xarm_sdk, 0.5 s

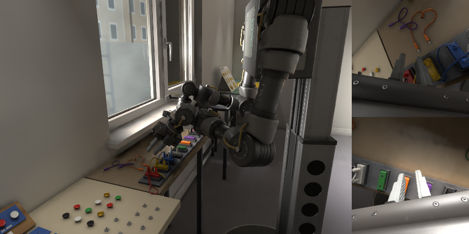R 445 -192 847, 30 5 -95, 24 -97 2, 22. L 498 106 842, 66 -6 -75, -69 -45 -57, 22. Base. Camera 258 985 1235, 15 -95 -27, -99 -15 -2
right.set_servo_cartesian([445.4, -192.1, 846.7, 178.6, -17.9, 14.4])
right.set_gripper_position(171)
left.set_servo_cartesian([498.1, 105.6, 841.7, -142.6, -19.8, -71.4])
left.set_gripper_position(171)
base.move(0.0, 0.0, 0.0)

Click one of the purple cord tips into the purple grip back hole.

right.set_servo_cartesian([445.3, -191.9, 846.7, 178.6, -17.9, 14.4])
left.set_servo_cartesian([540.1, 152.1, 841.9, -152.9, -5.5, -81.9])
